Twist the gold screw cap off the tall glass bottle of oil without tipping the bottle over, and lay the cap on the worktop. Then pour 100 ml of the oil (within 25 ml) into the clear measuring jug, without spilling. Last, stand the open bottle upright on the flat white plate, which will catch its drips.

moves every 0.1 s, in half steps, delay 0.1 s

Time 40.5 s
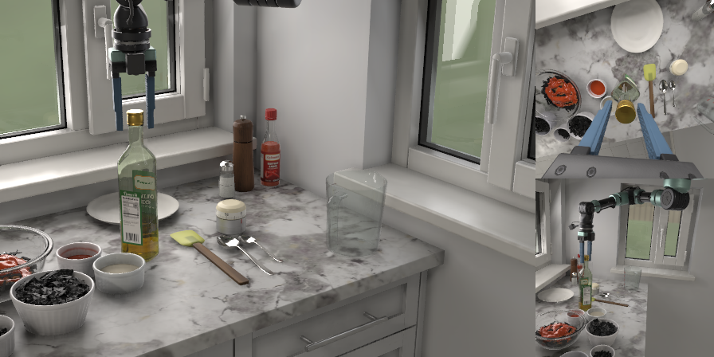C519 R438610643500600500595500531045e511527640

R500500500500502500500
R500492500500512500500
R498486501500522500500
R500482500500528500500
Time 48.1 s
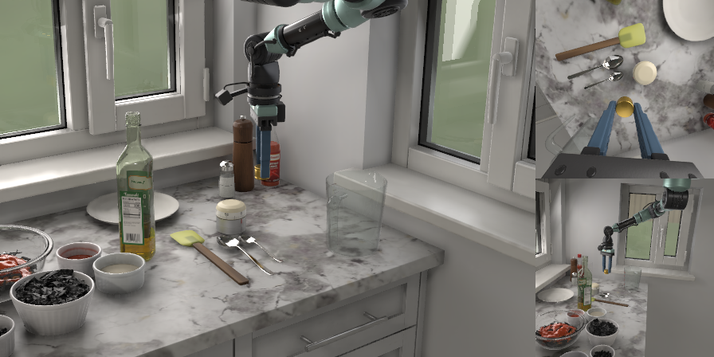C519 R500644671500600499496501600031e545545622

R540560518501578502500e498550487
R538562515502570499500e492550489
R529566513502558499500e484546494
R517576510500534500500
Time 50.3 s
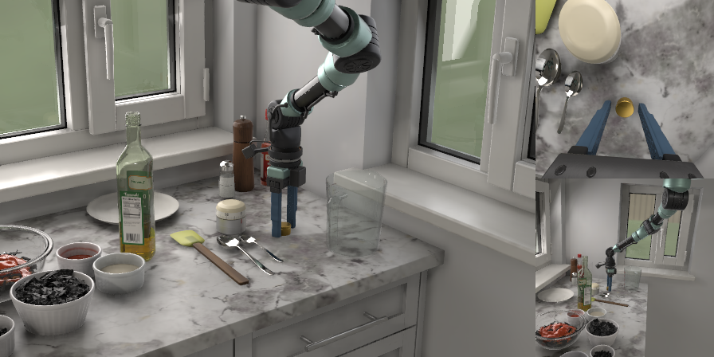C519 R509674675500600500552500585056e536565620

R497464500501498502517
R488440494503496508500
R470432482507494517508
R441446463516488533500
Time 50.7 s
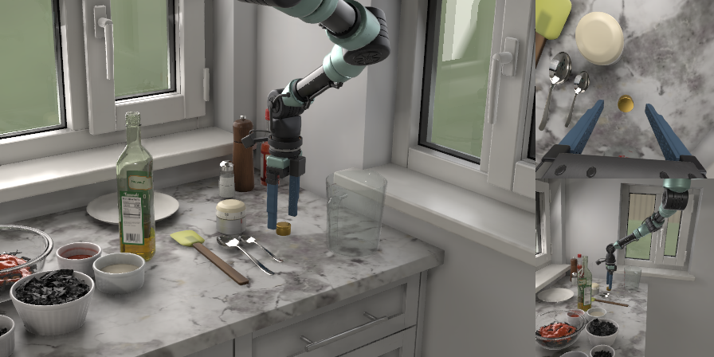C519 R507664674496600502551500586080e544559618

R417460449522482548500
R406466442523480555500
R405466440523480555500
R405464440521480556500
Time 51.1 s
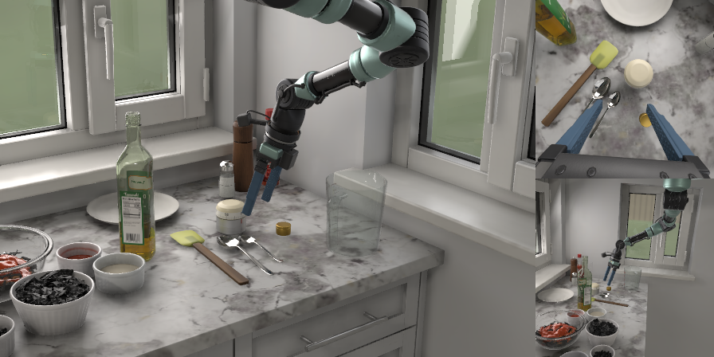C519 R489655663461591515539502592080e557563599

R405462440519480558500e505562408
R407462439518480559500e484576406
R413462442515480555500e465578414
R425466448512482548500e457570430
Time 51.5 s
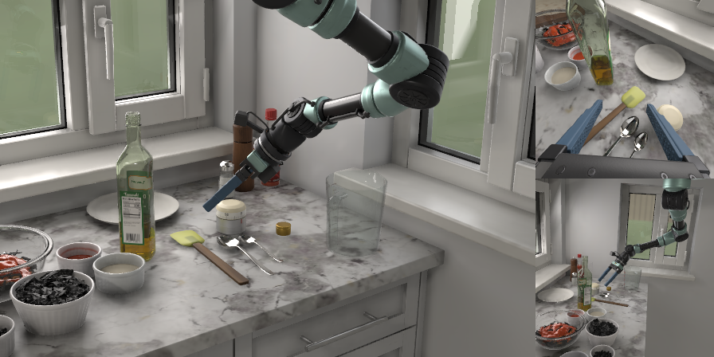C519 R469647649424563517524502597080e554578579

R440472457511484539500
R459480470507488527500
R478488484503494515500
R493496493502498506500
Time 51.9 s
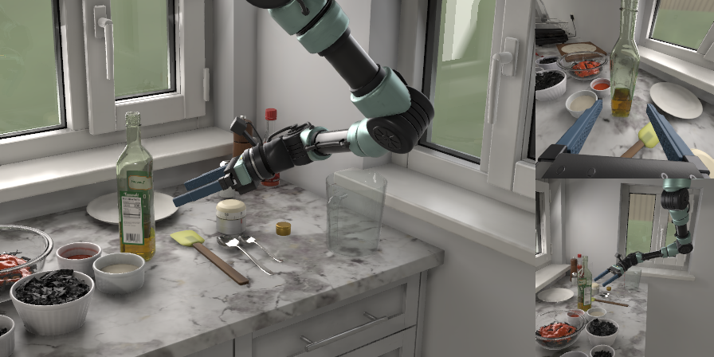C519 R457641641410541513514500599080e548586572

R498500497
hold
hold
R491502501
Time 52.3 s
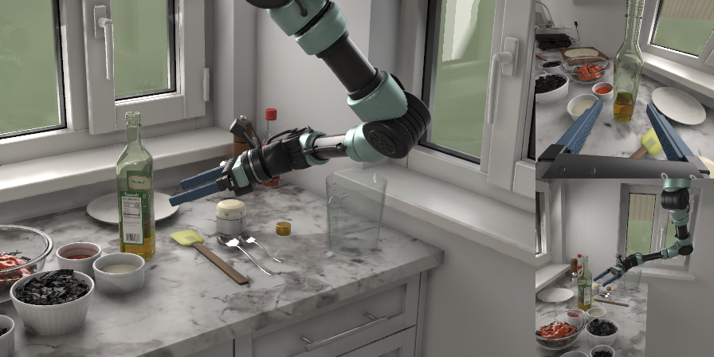C519 R457641641409539513514500599080e547587571

R478504504
R460508506
R446510507
R437512508
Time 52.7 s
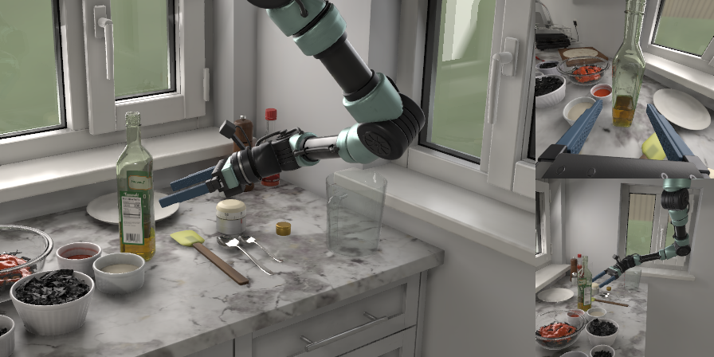C519 R448642642409539512513500599080e544589575

R434512511500500500500
R435510510
R441510508
R456508507e471514514
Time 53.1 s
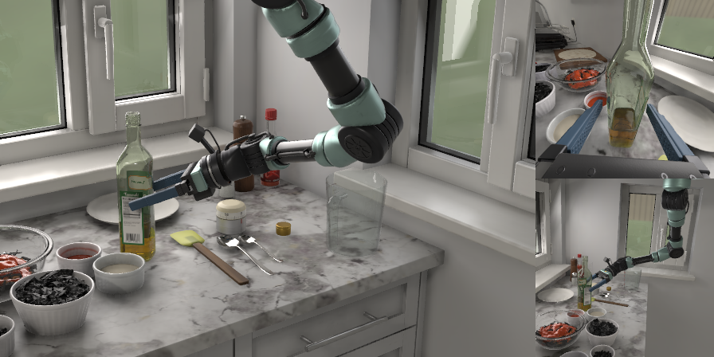C519 R435645644409539512513500599080e537592582

R471504504
hold
R497502500
hold
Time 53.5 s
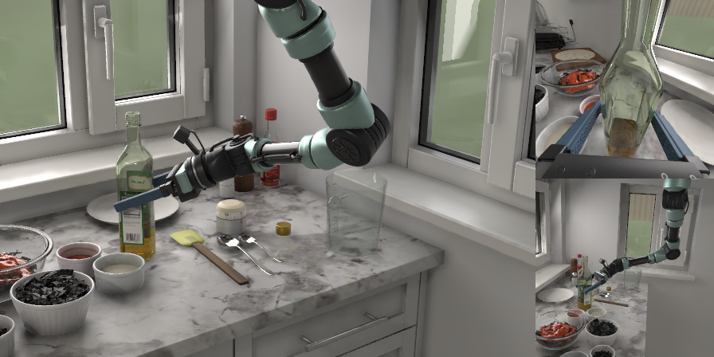C519 R431645644409539512513500599080e534594583

R500500500500500500460
R500500500500500500460
R501500502500500500460
R502500499500500500460
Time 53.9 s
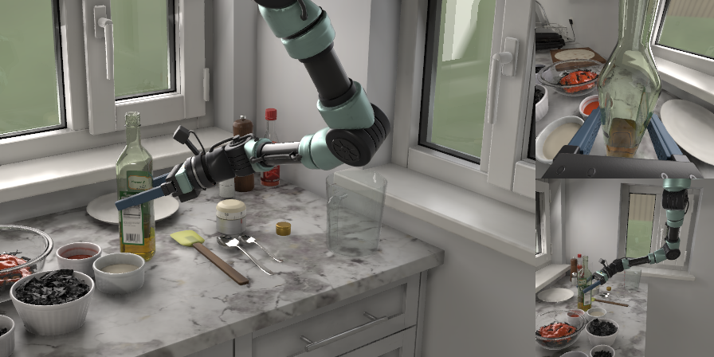C519 R431645644409539512513500599061e534594583

R502500499500500500490
R500500500500500500490
R500500500500500500490
hold
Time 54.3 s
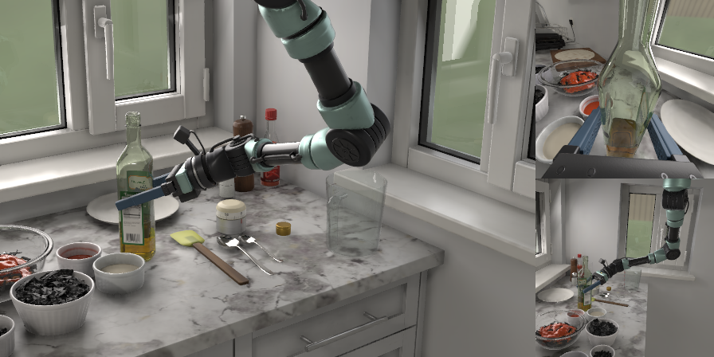C519 R431645644409539512514500599061e534594583

hold
hold
hold
R500488500
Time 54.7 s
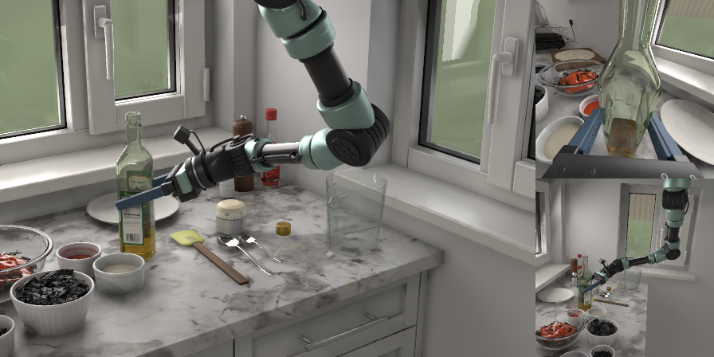C519 R431645644409539512514500599061e534594583

R500470500
R500440500
R504416499
R520408500497508502500e551462503
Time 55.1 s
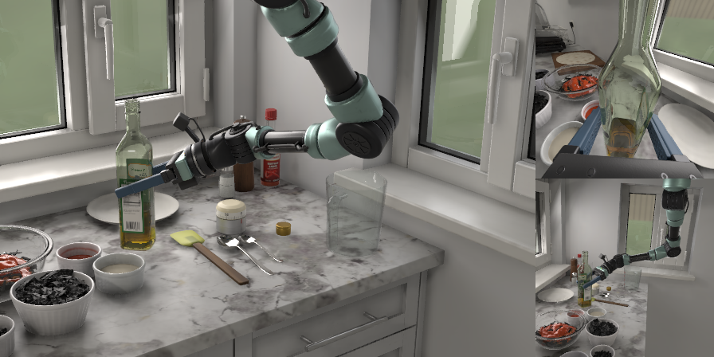C519 R431634644409539513514500599061e541589586

R539418499492516503500e555462480
R559448497489526505500
R574478496486530508500
R581494496483532507500
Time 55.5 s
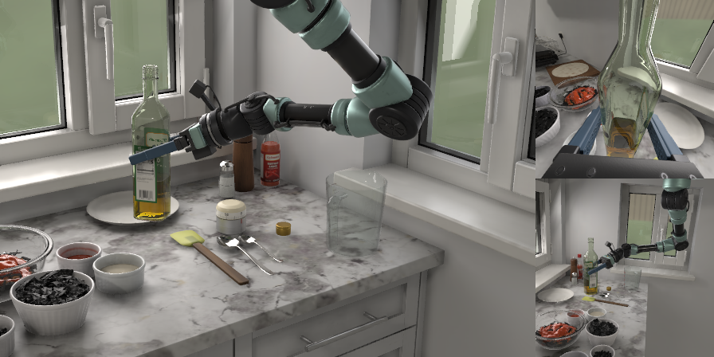C519 R443623644411538525531509595061e552581576

R581496496483534507500
R581498496486534508500
R581500496486532508500e509484417
R582500498487532509500
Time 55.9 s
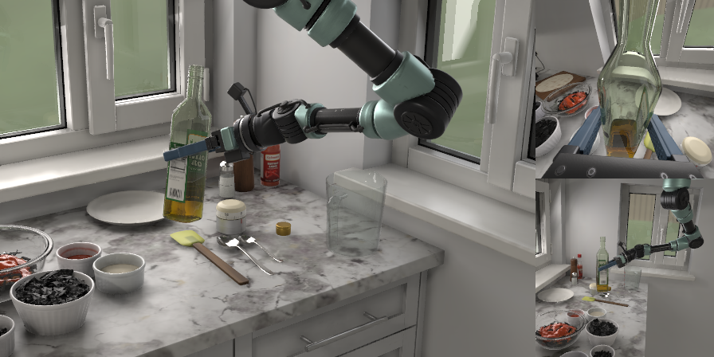C519 R461623643418537543553522582061e557576559

R581498496485532511500
R579500497485532511500
R575502495485530513500
R565508495484526519500
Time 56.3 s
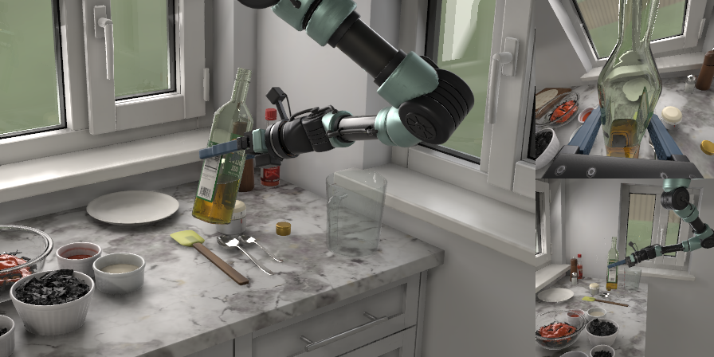C519 R479623643427536558568535564061e555573542

R556514496481522521500
R542518497480518524500
R530520498480514527500
R523524498479510530500
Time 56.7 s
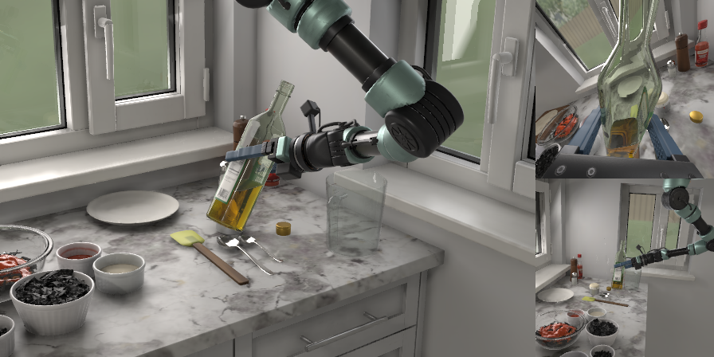C519 R489627642429532563568556547061e549576535

R523524498479510530500
R525524497481510528500
R522524496482510530500
R522522496482510530500
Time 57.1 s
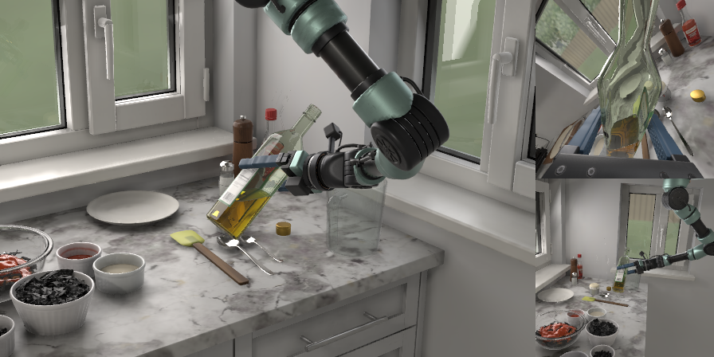C519 R494633641427524564555576533061e545580535

R520520498482508530500
R516516498486506522500
R512512499491504514500e488512504
R506504498496502508500e490508500
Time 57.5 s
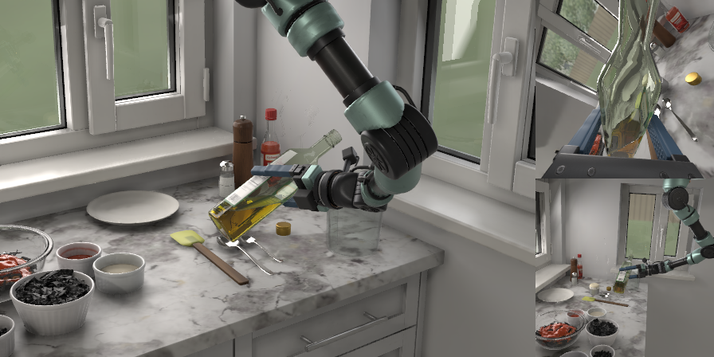C519 R497637641427519566543588522061e542584536

R502500499
hold
hold
R500498500496500508500
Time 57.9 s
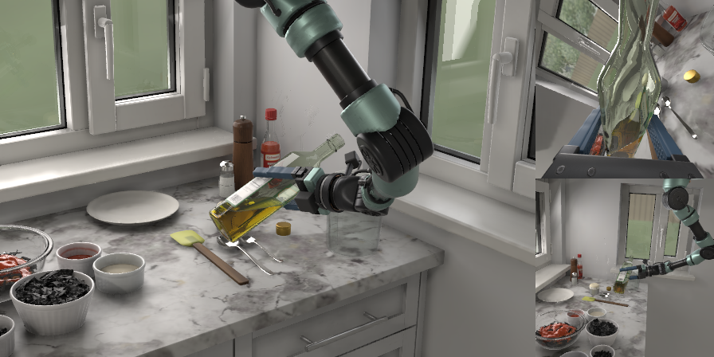C519 R498637641427518566542588522061e542584536

R500498500492500516500
R500500500488500524500
R497500500483500532500
R497494500482500533500
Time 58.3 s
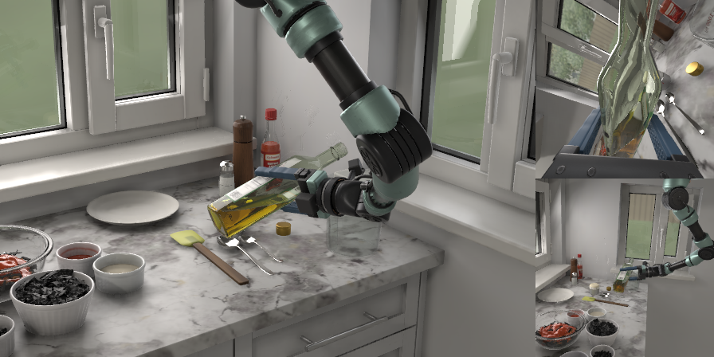C519 R498637641425511565526596514061e541586539

R496484498482500533500
R498466497483500534500
R498452497483500532500
R499456498486500525500
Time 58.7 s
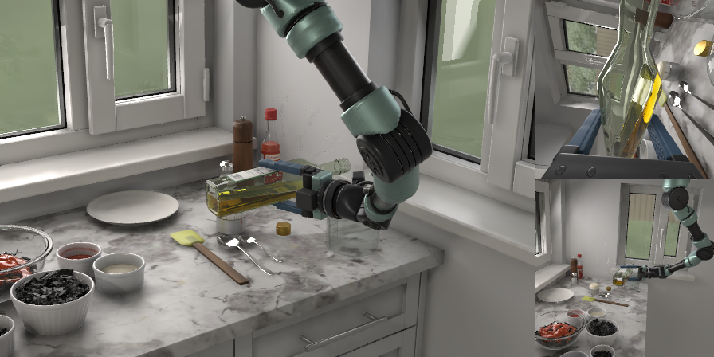C519 R497631641423501564502600500061e543585540

R500466500491500519500
R501476502495500514500
R501482502495500511500
R500490500
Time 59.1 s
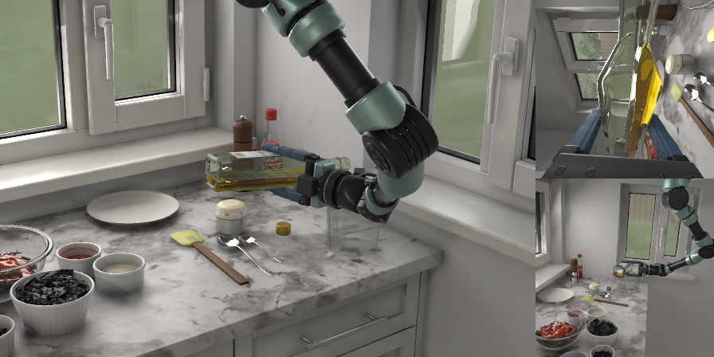C519 R497625641423496564490599495061e544584539

R499494498500500503500
R500496500
R500496500
R500496500498500501500
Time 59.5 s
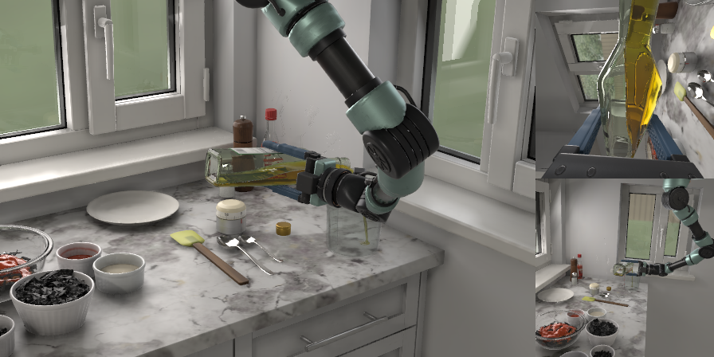C519 R497625641423495564489599494061e544584539

R500496500
hold
R502496499501500502500
R502496499500500503500
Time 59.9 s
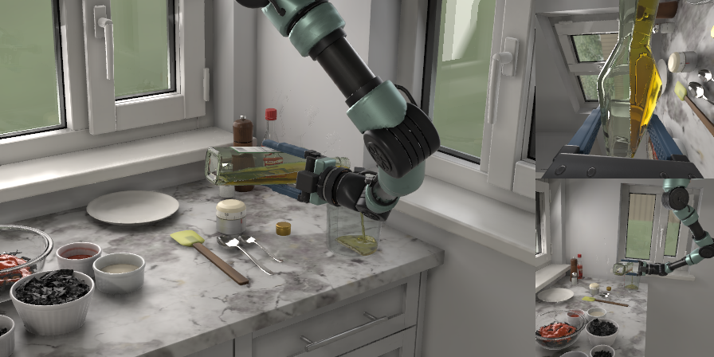C519 R497624641423495564488599494061e544583539

R500496500
R500496500
R500496500
R500496500500500503500
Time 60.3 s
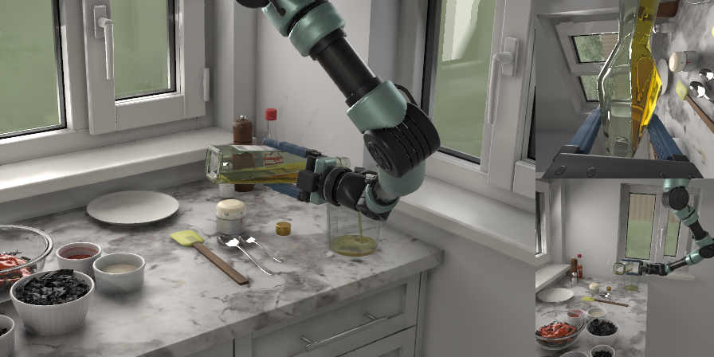C519 R497624641423494564487599493061e544583539

R500496500
R500496500
R500496500498500501500
R500496500
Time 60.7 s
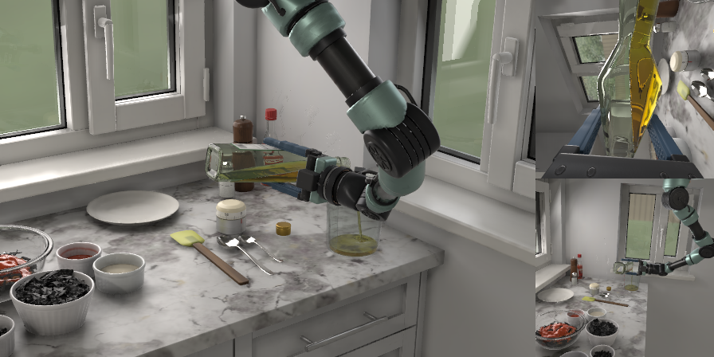C519 R497623641424494564485599492061e544583539

R500498500500500500500
R499512498504500492500
R498526497510500483500
R496538498512500476500
